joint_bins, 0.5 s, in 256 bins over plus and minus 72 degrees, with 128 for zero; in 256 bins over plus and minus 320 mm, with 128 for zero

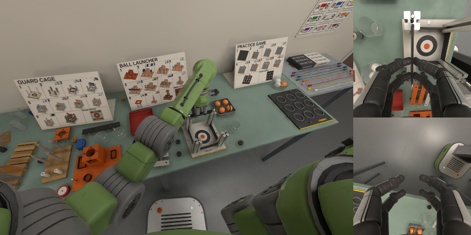R joints 71 -7 97 26 114 155 -75, 228 -613 190, 0 0 -100, -47 88 0, 29, tips 19 -23 146, 18 23 147, -18 23 147, -18 -23 147. L joints -36 35 53 15 52 -134 97, 532 -145 157, -5 -2 -100, -98 -18 5, 0, tips 19 6 145, 18 -7 145, -18 -7 145, -18 7 146. Torso joints 709. Base. Camera 106 -8 726, 58 -4 -81, -6 -100 0

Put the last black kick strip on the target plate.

128 128 128 128 128 128 128 60 128 128 128 128 128 128 128 128 128 128 128 128 128 124 111 140 118 143 118 0 128 128 128 128 128 128 128 128 128 128 128 128 128 128 128 128
